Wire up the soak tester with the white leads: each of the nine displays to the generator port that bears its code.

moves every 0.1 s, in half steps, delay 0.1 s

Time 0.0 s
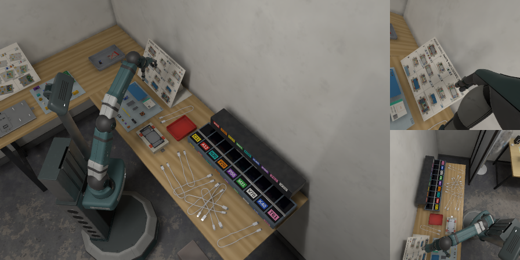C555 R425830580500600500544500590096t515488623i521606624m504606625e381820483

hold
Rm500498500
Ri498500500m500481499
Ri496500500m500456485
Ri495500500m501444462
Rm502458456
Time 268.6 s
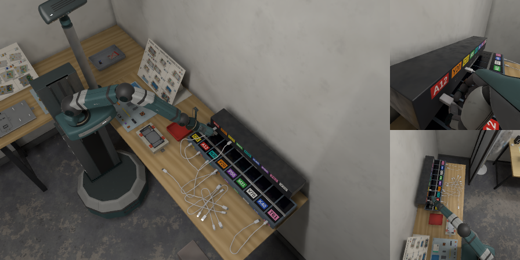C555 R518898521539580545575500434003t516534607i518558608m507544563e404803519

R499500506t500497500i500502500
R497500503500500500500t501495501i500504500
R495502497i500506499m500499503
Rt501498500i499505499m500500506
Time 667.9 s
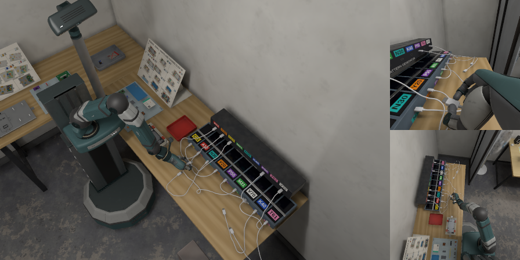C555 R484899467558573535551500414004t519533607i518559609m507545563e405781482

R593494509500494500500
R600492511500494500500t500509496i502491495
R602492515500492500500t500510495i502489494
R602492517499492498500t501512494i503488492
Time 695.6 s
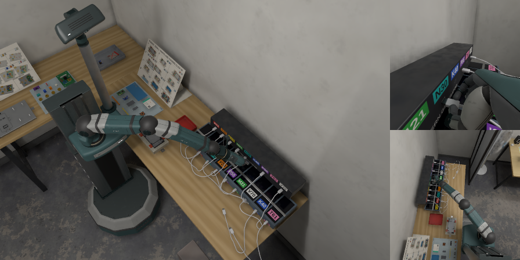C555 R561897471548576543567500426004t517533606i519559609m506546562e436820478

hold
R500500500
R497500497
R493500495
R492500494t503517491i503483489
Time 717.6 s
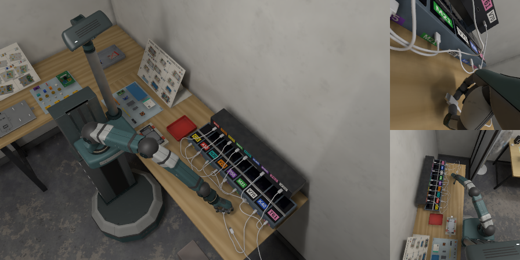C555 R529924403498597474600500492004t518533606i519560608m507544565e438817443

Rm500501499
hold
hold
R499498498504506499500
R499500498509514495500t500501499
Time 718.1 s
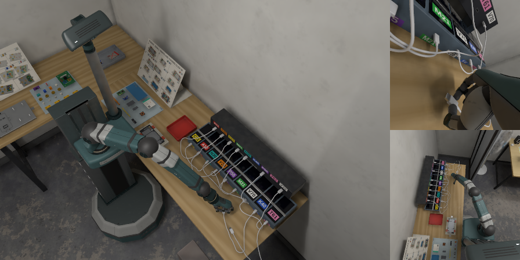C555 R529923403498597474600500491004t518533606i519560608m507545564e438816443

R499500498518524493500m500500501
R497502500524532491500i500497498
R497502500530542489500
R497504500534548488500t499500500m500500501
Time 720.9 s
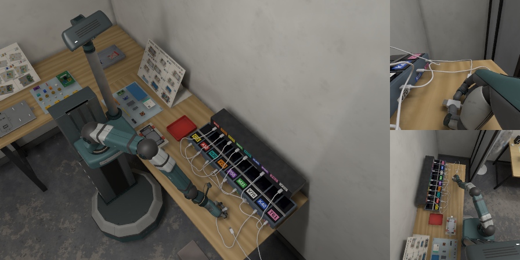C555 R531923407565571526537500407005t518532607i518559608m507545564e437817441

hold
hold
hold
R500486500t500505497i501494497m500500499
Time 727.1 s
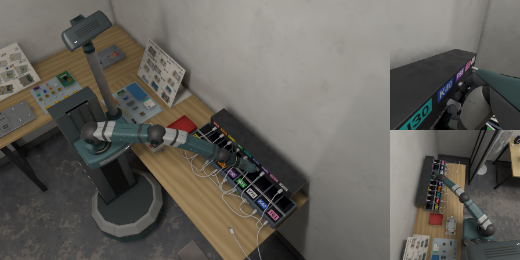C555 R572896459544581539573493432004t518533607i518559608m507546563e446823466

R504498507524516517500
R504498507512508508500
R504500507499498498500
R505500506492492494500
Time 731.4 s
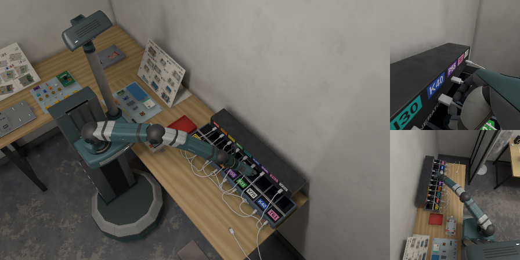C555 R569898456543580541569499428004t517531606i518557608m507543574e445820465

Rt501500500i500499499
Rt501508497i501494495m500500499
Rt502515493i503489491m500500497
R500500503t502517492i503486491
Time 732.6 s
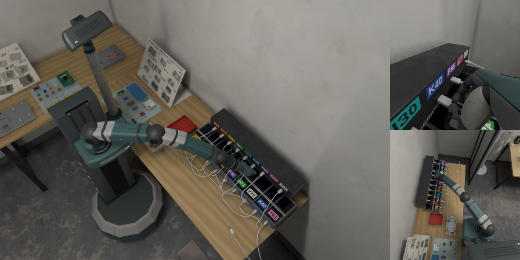C555 R569898456544580541569499428000t517535606i519555609m507543566e445820465

R507498515
R510498518m500501499
R514498520
R514498520498496501500
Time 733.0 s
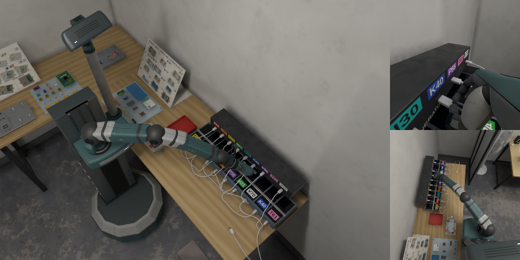C555 R570898456543580541569500428000t515535606i518555609m507544563e445821465

hold
R508500516
hold
hold
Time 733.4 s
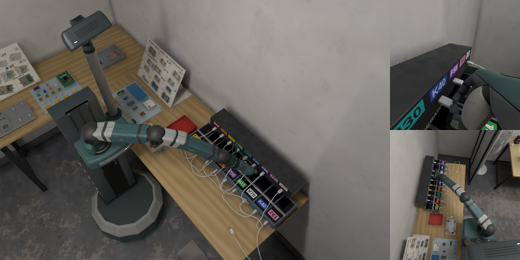C555 R570897457543580541570500428000t515535606i518555609m507544563e446823465

R503502513m500501499
R502502512t504515492i504484488m500500501
R498502510500500500500t503505497i501496494m500499506
R495502507t502496500i499507498m499498508
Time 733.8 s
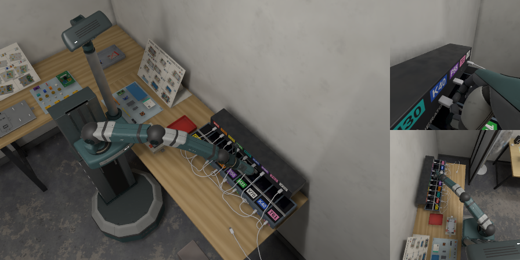C555 R570897457543580541570500428000t515536606i518556609m507545564e446822465

R497502503t502493502i499508499m499500506
R498500501t502491503i499508500m500500502
Rt502492503m500500502
R499500496t501498500i500501500m500500502
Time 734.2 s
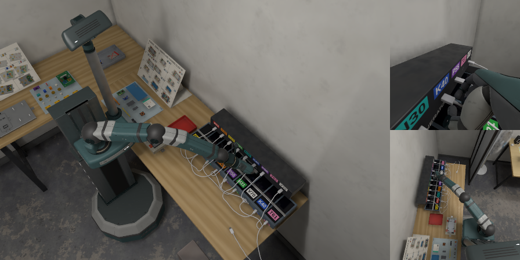C555 R570897459543580541570500428010t517529607i517565608m506543570e445821466

Rt500501499m500500504
hold
Ri500499500
R500500500
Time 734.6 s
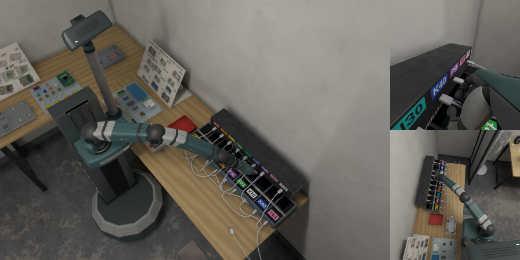C555 R570897458543580541570500428010t518529606i518565608m506543574e445821466

R498496501
R498492501
R490482498
R478474495500502500500
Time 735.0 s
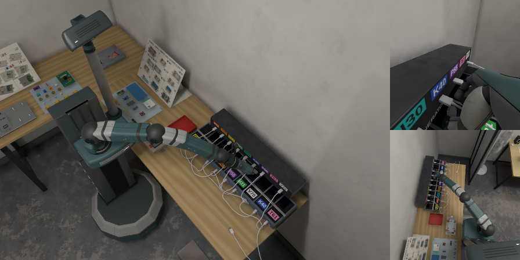C555 R569896458543580541570500428010t518529606i518565608m506543574e445820465

R456474500502502499500
R433488513503502497500
R414506524503502497500
R402520531505500496500
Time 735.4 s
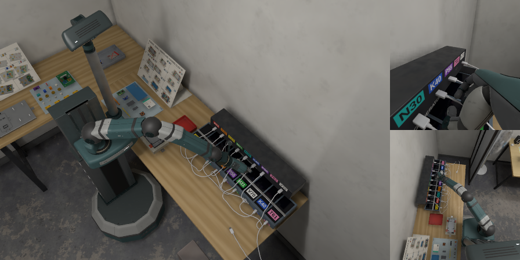C555 R559893458545579541568499427010t518529606i518565608m506543574e442806466

R394528535505500496500
R391530537505500496500
R393530536505500496500
R393530536506500495500
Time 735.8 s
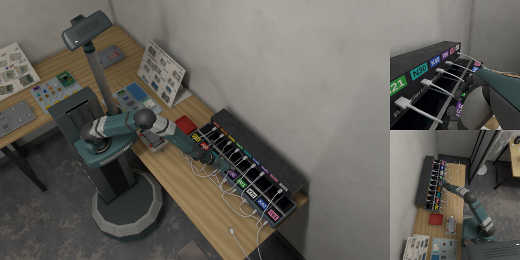C555 R538898465548576543568499427010t518529606i518565608m506543574e436793468

R391530535506500495500
R393530533505500496500
R396532531506500498500
R405534529506500498500
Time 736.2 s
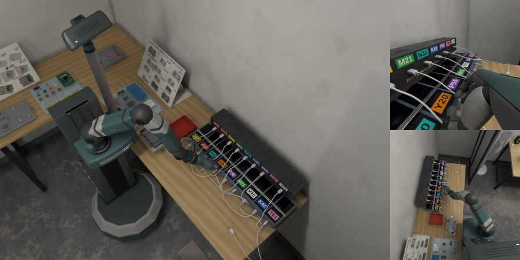C555 R515903471551573545568499426010t518529606i518565608m506543574e433787470

R422532525505500496500
R447524520
R469516513
hold
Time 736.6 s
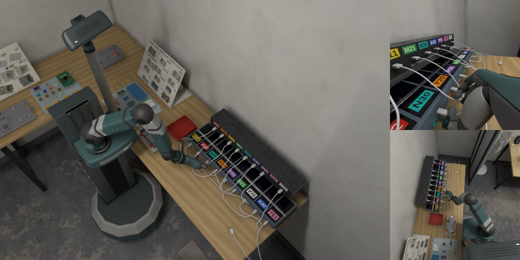C555 R501909475552571547568499426010t518529606i518565608m506543574e434788471

hold
hold
R505508503
R512518505500498503500
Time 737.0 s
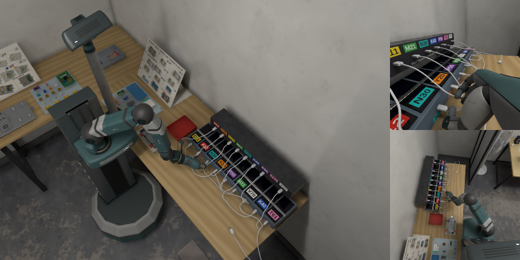C555 R500909475552571547568500426010t518529606i518565608m506543574e434788471

R518530509498496504500
R520536509498496504500
R518534509498496501500
R514530507
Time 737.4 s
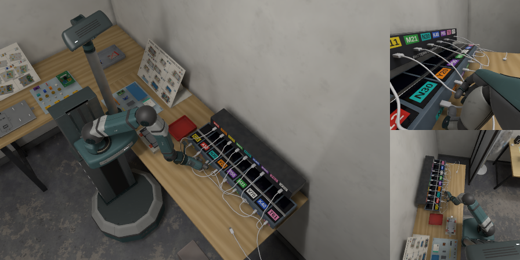C555 R504917478549573548569500428010t518529606i518565608m506543574e438795472

R507522505498498501500
R504512502
hold
R500502500
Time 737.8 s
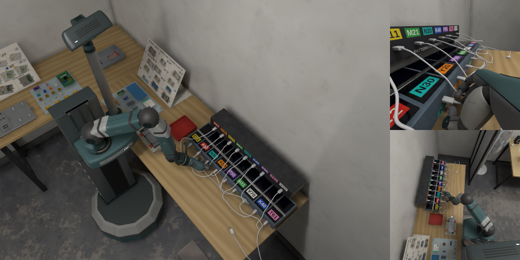C555 R506920478548573548570500429010t518529606i518565608m506543574e439797473

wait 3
R502500499t500504500i501495500
R502500496
R503500495i500495500
R503500495t500502500i500495500
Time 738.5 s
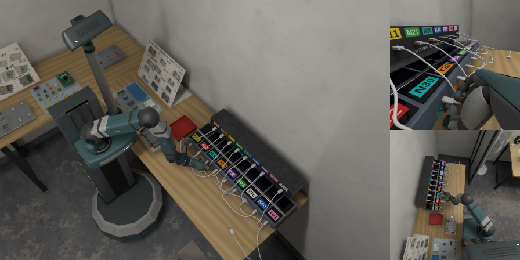C555 R506920478549573548570500429005t518532606i518562608m506543574e439798472

Rt500502500i500495500
Rt500498500i501495500
Rt500497500i501495500
Rt500502499i500497498m500500499
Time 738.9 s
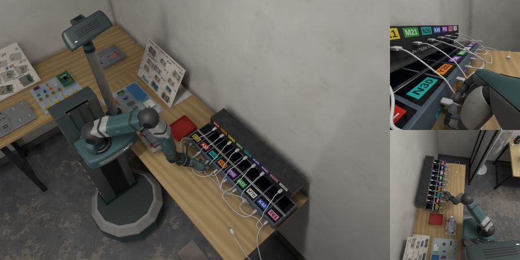C555 R506920477549573548570500429001t518534606i518557608m506543574e439798472

R500500500502500499500t500505498i500497497m500500498
Rt501506498i501497497m500500497
Rt501506497i501495497m500500497
R500500500500500500500t501506497i501494497m500500497
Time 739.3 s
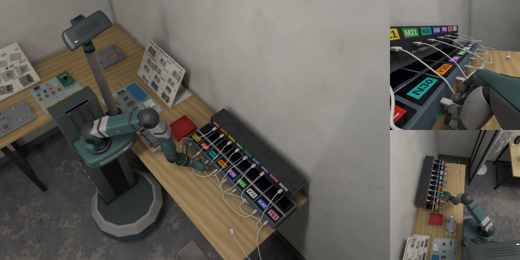C555 R506920477549573548570500428001t517534606i519556608m506543571e439798472

Rt501507497i501493497m500500497
Ri501492496m500500497
Rt501508496m500500497
Rt501509496i502491495m500500497
Rm500500497
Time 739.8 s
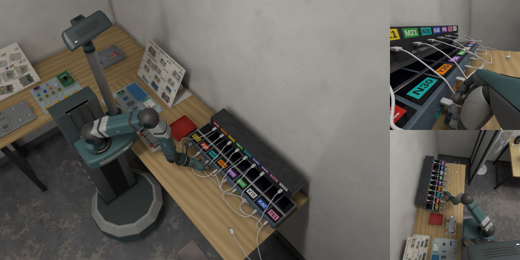C555 R506920477549573548570500428001t517534607i518556608m507544568e439798472

Rt501510495i502490494
Rt501511494m500501498
Ri502489494m500501499
Rt502512494
R501500502t502513493i503488493
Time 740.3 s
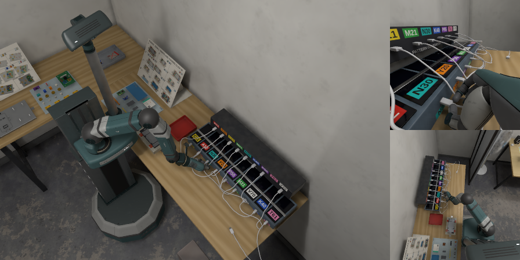C555 R506920477549573548570500428001t517534607i519556608m507544564e439798472

R502500506i502487492m500500501
R502500509500498500500t502514493
R503500510t502515492i503486492
R506500511500498500500i503486491
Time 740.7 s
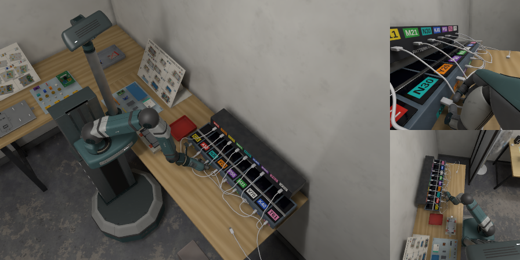C555 R506920478549573548570500429001t517534607i519556608m507544565e439798473

R508500509
Rt502516491i503485491
R509502508t503517490i504484490
hold
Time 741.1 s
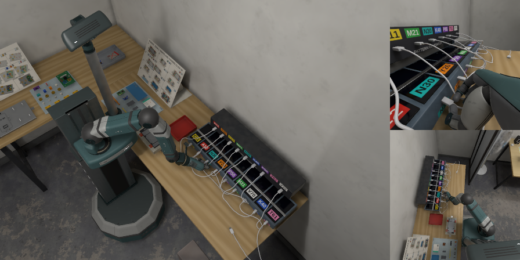C555 R506920478549573549570501429001t517534607i518556608m507544565e439798473

Rt504518490i504483489m500500499
hold
Rt504518489i504482488
hold
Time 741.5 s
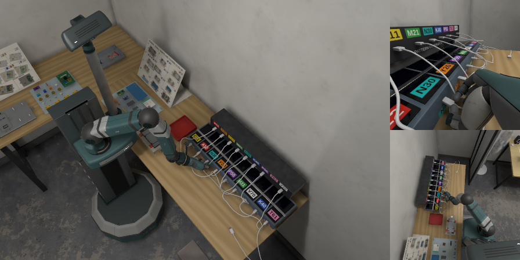C555 R506920479549573549570501429001t515534607i518557609m507544565e439798473

Rt504519488i504481487m500501499
R507500505
R504500502t504514492i503487491m500500502
R500502500t503503498i501498497m500499506
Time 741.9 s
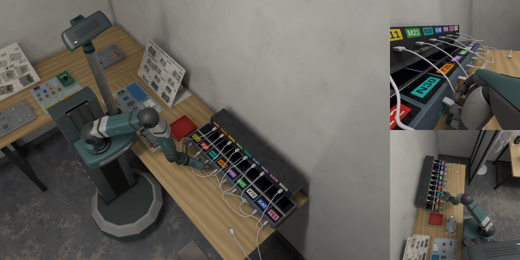C555 R506920479549573549570501429001t515535606i518557609m507545564e439798473

R499502498t502496501i499507499m500498509
R497502497t502494502i499508500m500500504
R497500497500500500500t502492502i499508500m500500502
Rt501497500m500500502
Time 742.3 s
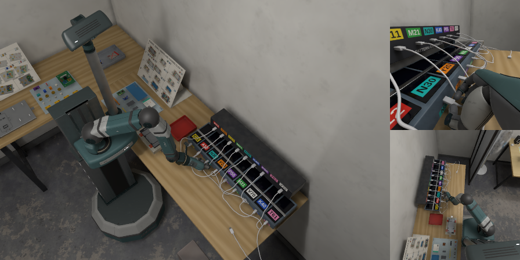C555 R506920479549573548570500429008t517531607i518563608m507544571e439798473

Rm500500504
Ri500500501
Ri500499500
hold
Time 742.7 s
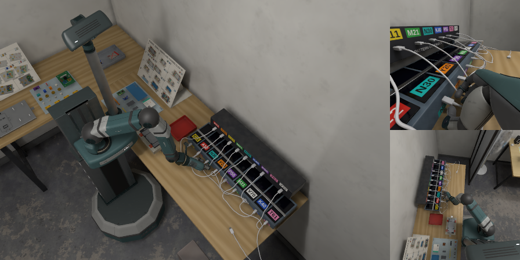C555 R506920479549573548570500429011t518529607i518566607m507544574e439798473

Ri500499500
hold
hold
R499500498
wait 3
R500496500t499495500i499506500
R497490497500500500500
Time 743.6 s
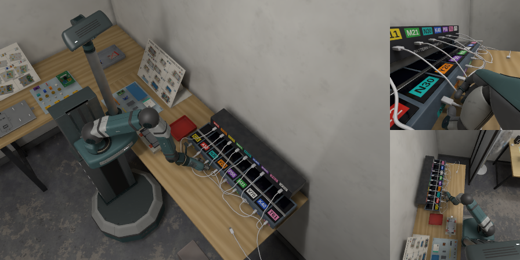C555 R505920478549573548570500429010t518529607i518565608m507544575e439798473

R492480494500502500500
R487470487i500501500
R479456478498504501500
R476446468494502502500
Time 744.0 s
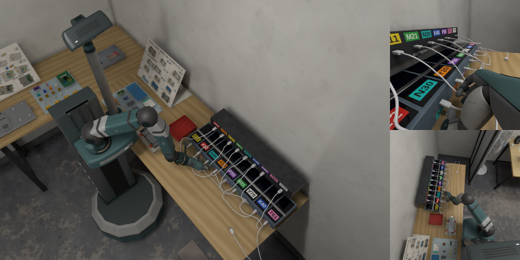C555 R504916477549573548569500428018t517524607i517570608m507544575e437794472

R482446453484498503500
R495456440471492506500
R513472425458482511500
R527484413446474516500
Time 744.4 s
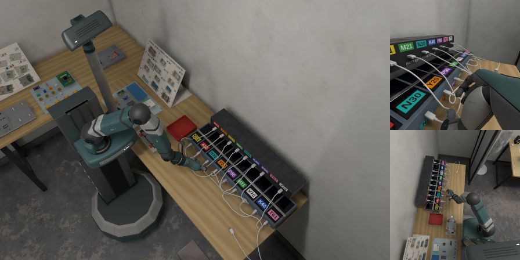C555 R501906467547579540571493429018t517524607i517570608m507544575e431783468

R535494401438466519500
R539498393435462522500
R535500388435460525500
R532502384436458526500
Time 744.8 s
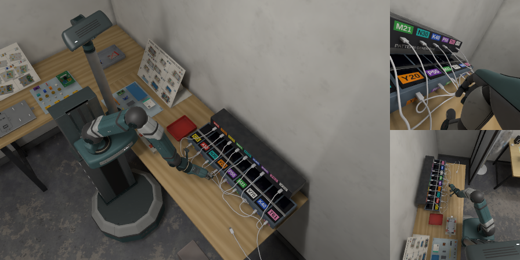C555 R507905447530595512586479453018t517524607i517570608m507544575e428782460

R527506385439458527500
R523514389443460526500
R517526398449462523500
R515538411455466521500
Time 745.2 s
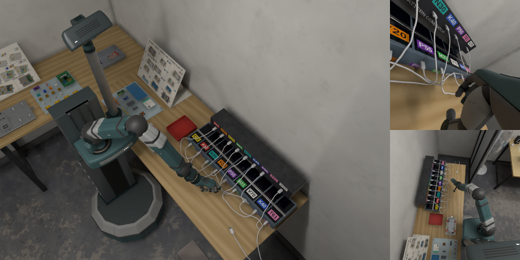C555 R512906423513596476598484490018t517524607i517570608m507544575e429787452

R513546430466472518500
R509546448475478513500
R507536468484486508500
R503524482491492505500
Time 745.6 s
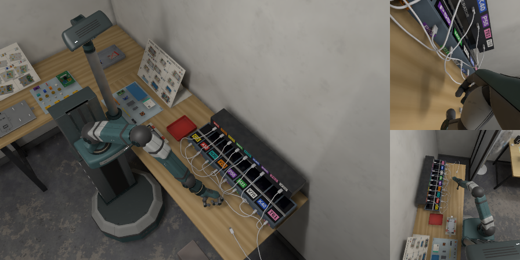C555 R515915407508589454599498513018t517524607i517570608m507544575e433798446

R501512492
hold
hold
hold
B504500500
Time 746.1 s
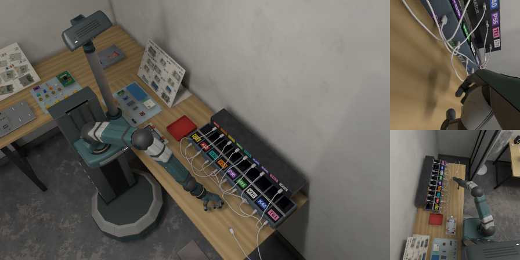C555 R516918405508587451599500516018t517524607i517570608m507544575e434801445

B515500499
B531500498
B546500496
B554500495
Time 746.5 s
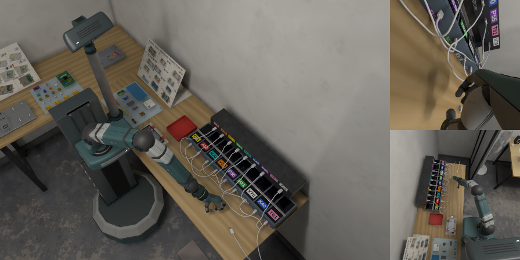C555 R519917401508587451599500516018t517524607i517570608m507544575e438801440

B556500495
B551500495
B541500496
B525500498
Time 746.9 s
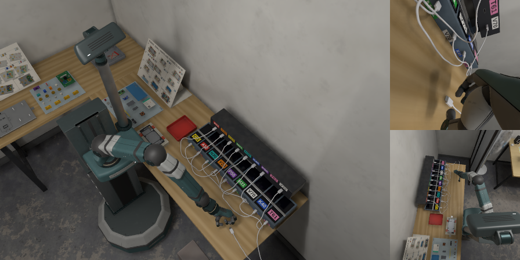C555 R533918381507587451599500515018t517524607i517570608m507544575e451801422

hold
hold
hold
hold
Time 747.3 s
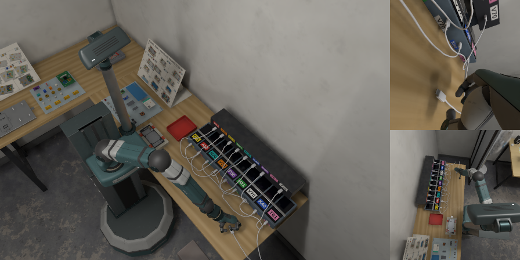C555 R536918376507587451599500514018t517524607i517570608m507544575e455801417

hold
hold
R503506503t500502500i500498500
R508516504500498500500t500503499i500497499m500500499
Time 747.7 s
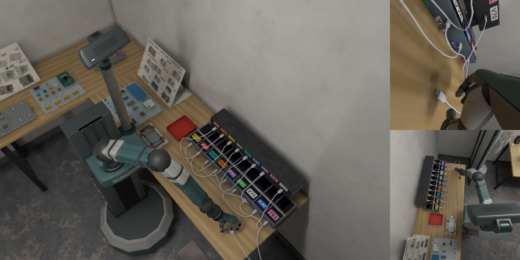C555 R536918376507587451599500514018t517524607i517570608m507544575e455801417

R511526504t500501500i500499500
R509530505499498498500t500503499i500497499
R505530503t500499500i500500501
R501526502t500502499i500497499
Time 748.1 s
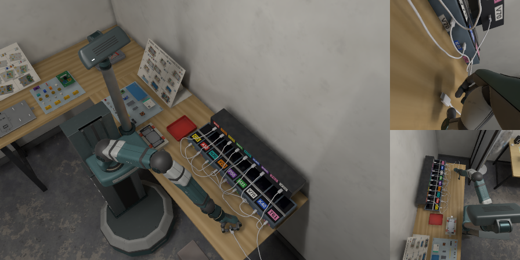C555 R538923377508587451599500516014t517526606i517568607m507544574e457805417

R500518500t500499500i500501500m500500501
R501510502
hold
hold
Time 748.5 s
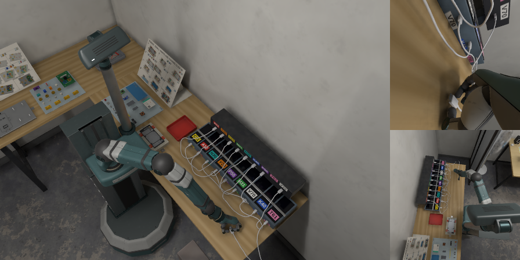C555 R538927377508587451599500516014t517527606i517567607m507544574e458809417

hold
Rt500504501i500496501
hold
Ri501495500
R499502498t501503500i501495500
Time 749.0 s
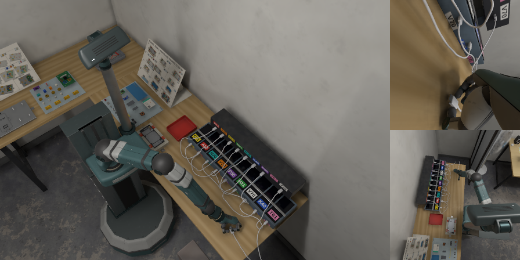C555 R539927377508587451599500516010t517529607i517565608m507544575e458809417

Ri501495500
Rt500498499i500495500
Rt500499499i500499499
Rt500503498i500497498m500500498
